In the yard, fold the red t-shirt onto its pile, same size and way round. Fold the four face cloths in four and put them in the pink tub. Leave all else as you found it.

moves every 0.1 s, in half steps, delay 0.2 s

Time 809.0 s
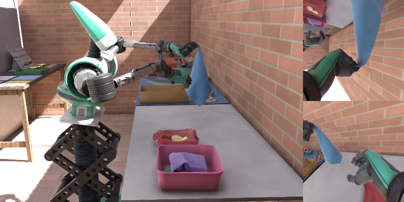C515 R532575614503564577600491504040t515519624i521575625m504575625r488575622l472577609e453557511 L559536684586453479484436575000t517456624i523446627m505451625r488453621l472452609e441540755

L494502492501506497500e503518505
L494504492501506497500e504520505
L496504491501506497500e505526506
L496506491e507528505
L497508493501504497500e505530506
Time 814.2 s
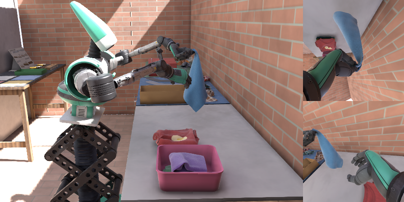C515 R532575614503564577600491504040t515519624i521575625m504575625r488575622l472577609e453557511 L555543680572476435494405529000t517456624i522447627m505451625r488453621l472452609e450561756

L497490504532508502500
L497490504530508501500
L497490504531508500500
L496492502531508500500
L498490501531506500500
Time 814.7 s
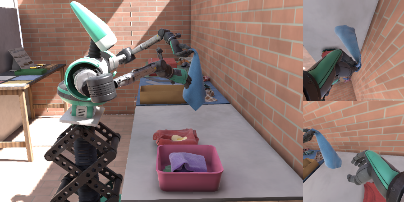C515 R532575614503564577600491504040t515519624i521575625m504575625r488575622l472577609e453557511 L554542681568496427497400502000t517456624i522447627m505452625r488453621l472452609e456558754

L498492501531506500500
L496492502531508500500
L497490504531508500500
L498490501531508500500
L498490501531506500500
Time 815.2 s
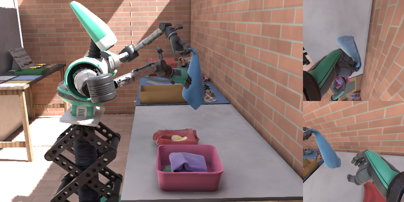C515 R532575614503564577600491504040t515519624i521575625m504575625r488575622l472577609e453557511 L553541681563518424496403475000t517456624i522447627m505452625r488453621l472452609e461553750

L498492501531506500500
L496492502531508500500e514472482
L496492500530508501500
L498490501530506501500
L497494499525506501500
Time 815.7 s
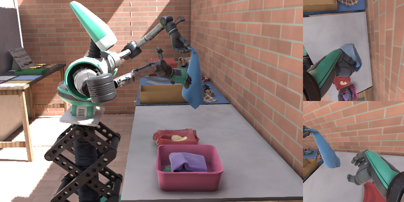C515 R532575614503564577600491504040t515519624i521575625m504575625r488575622l472577609e453557511 L552540682557539428494414449000t517456624i522447627m505452625r488453621l472452609e466547745

L499494498522504500500
L498496501518504500500
L498496501513502500500
L498496501506502499500
hold
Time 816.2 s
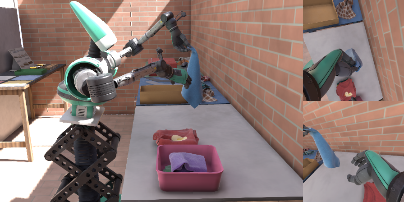C515 R532575614503564577600491504040t515519624i521575625m504575625r488575622l472577609e453557511 L552539682554553434492426433000t517456624i522447627m505452625r488453621l472452609e469542741

hold
hold
hold
hold
hold
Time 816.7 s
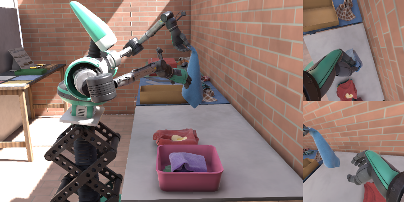C515 R532575614503564577600491504040t515519624i521575625m504575625r488575622l472577609e453557511 L552539682554554435491427432000t517456624i522447627m505452625r488453621l472452609e470542741

hold
hold
hold
hold
hold
hold
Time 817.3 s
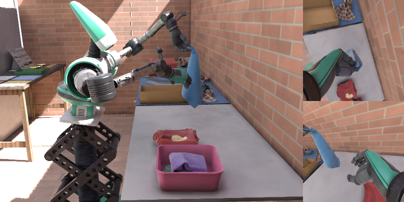C515 R532575614503564577600491504040t515519624i521575625m504575625r488575622l472577609e453557511 L552539682554554435491427432000t517456624i522447627m505452625r488453621l472452609e470542741

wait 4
L496500495500508500500
L490500494500518500500
L487498491500526500500
L484498490500532500500
L480498487500534500500
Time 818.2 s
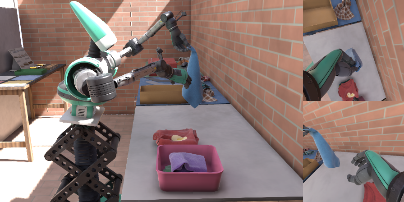C515 R532575614503564577600491504040t515519624i521575625m504575625r488575622l472577609e453557511 L551539681550554432488427433000t517455624i522447627m505452625r488453621l472452609e469542741

L480500485500536500500
L481498485500538500500
L481498485500538500500
L481498485499538498500
L481500485499538498500
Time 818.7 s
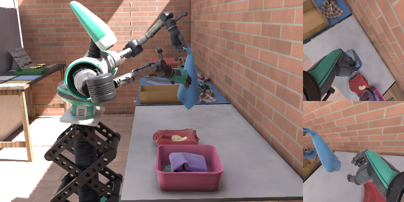C515 R532575614503564577600491504040t515519624i521575625m504575625r488575622l472577609e453557511 L545539678527554420468427440000t517455624i522447627m505452625r488453621l472452609e469544742

L481500485500538500500
L481498483500538500500
L482500482500538500500e507498492
L482498482500538500500
L481498483500538500500
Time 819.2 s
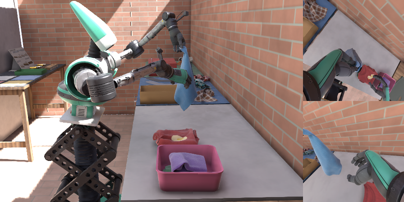C515 R532575614503564577600491504040t515519624i521575625m504575625r488575622l472577609e453557511 L539539673499554416449427454000t517455624i523446627m505452625r488453621l472452609e471546741

L481498483500538500500
L482500482500536500500
L481500480500536500500
L480500481498538501500t503466480
L480500481498538501500
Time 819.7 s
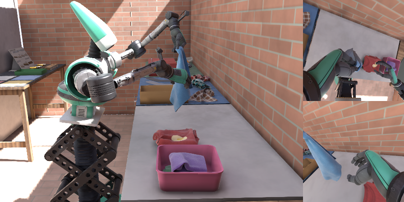C515 R532575614503564577600491504040t515519624i521575625m504575625r488575622l472577609e453557511 L534539669471554421437427473000t517455624i523446627m505452625r488453621l472452609e474546738

L482498482500536500500
L482498482500534500500
L483498484499530498500
L487500486499526498500
L488500490500520500500e506494490
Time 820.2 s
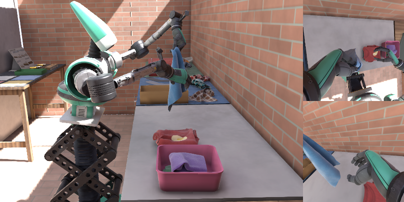C515 R532575614503564577600491504040t515519624i521575625m504575625r488575622l472577609e453557511 L528539665447554435432427495000t517455624i523446627m505452625r488453621l472452609e479546733

L491500491500514500500e500486491
L496498495500508500500
hold
hold
R500498500
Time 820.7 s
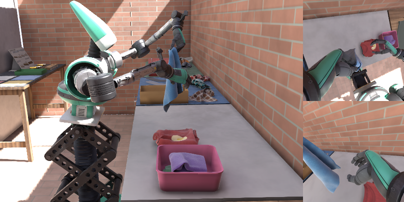C515 R532575614503564577600491504040t515519624i521575625m504575625r488575622l472577609e453557511 L525539662437554444432427506000t517455624i523446627m505452625r488453621l472452609e480544730

hold
hold
hold
hold
hold
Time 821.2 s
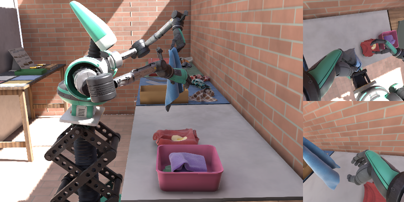C515 R532575614503564577600491504040t515519624i521575625m504575625r488575622l472577609e453557511 L525539662437554444432427506000t517455624i523446627m505452625r488453621l472452609e480544730

hold
hold
hold
hold
hold
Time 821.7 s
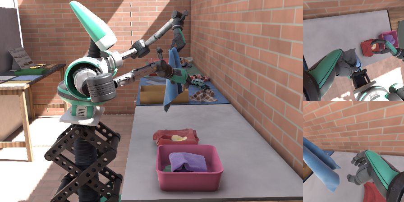C515 R532575614503564577600491504040t515519624i521575625m504575625r488575622l472577609e453557511 L525539662437554444432427506000t517455624i523446627m505452625r488453621l472452609e480544730

hold
hold
hold
hold
hold
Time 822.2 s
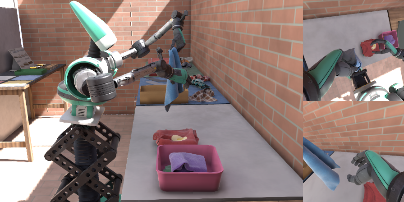C515 R532575614503564577600491504040t515519624i521575625m504575625r488575622l472577609e453557511 L525539662437554444432427506000t517455624i523446627m505452625r488453621l472452609e480544730

hold
hold
hold
hold
hold
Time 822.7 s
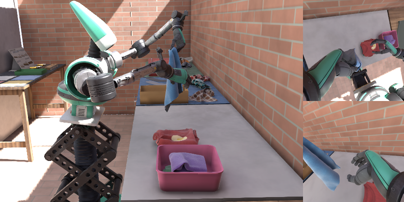C515 R532575614503564577600491504040t515519624i521575625m504575625r488575622l472577609e453557511 L525539662437554444432427506000t517455624i523446627m505452625r488453621l472452609e480544730

hold
hold
hold
hold
hold
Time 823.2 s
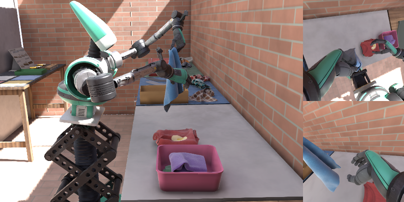C515 R532575614503564577600491504040t515519624i521575625m504575625r488575622l472577609e453557511 L525539662437554444432427506000t517455624i523446627m505452625r488453621l472452609e480544730

hold
hold
hold
hold
hold
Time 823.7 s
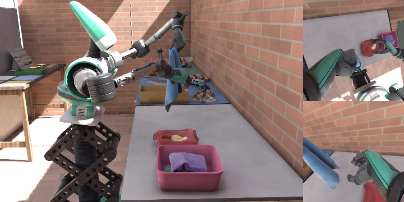C515 R532575614503564577600491504040t515519624i521575625m504575625r488575622l472577609e453557511 L525539662437554444432427506000t517455624i523446627m505452625r488453621l472452609e480544730

hold
hold
hold
hold
hold
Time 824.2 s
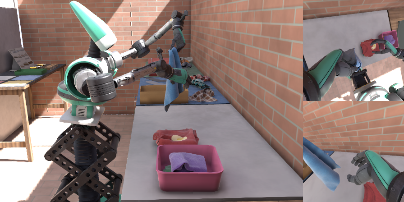C515 R532575614503564577600491504040t515519624i521575625m504575625r488575622l472577609e453557511 L525539662437554444432427506000t517455624i523446627m505452625r488453621l472452609e480544730

hold
hold
hold
hold
hold
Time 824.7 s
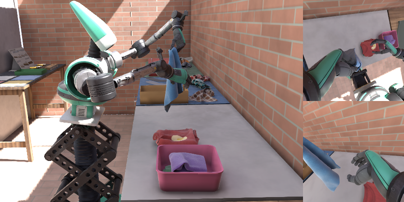C515 R532575614503564577600491504040t515519624i521575625m504575625r488575622l472577609e453557511 L525539662437554444432427506000t517455624i523446627m505452625r488453621l472452609e480544730

hold
hold
hold
hold
hold
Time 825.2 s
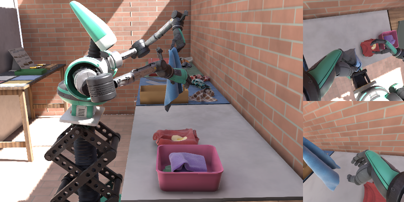C515 R532575614503564577600491504040t515519624i521575625m504575625r488575622l472577609e453557511 L525539662437554444432427506000t517455624i523446627m505452625r488453621l472452609e480544730

hold
R503506512504502500500t500504500i500496500m500496500r500496500l500495500
R508512525509502500500t500505500i500495500m500495500r500495500l500494500
R512520539514502502500i500495500m500495500r500495500l500494500
R516524548516502501500t500504500i500495500m500495500r500495500l500495500
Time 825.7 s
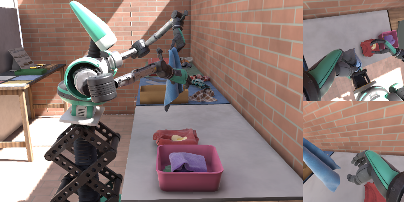C515 R532576616504562578600491503036t515521624i521573625m504573625r488573622l472574609e453557511 L525539662437554444432427506000t517455624i523446627m505452625r488453621l472452609e480544730

R516526552516502501500t500503500i500495500m500495500r500495500
R516526552516502501500t500504500
R516526552518502500500m500499500
R516526550518504500500t501510498i499495499m500497499
R510520539513504500500t500501500i500499500m500499500
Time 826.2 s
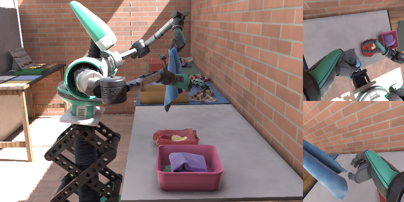C515 R537582629504551586600492500024t515527624i521565625m504565625r488566622l472568609e463561516 L525539662437554444432427506000t517454624i523446627m505452625r488453621l472452609e480544730

R509512527509502500500i500501500m500501500
Rm500502500
R500502504m500501500
hold
hold
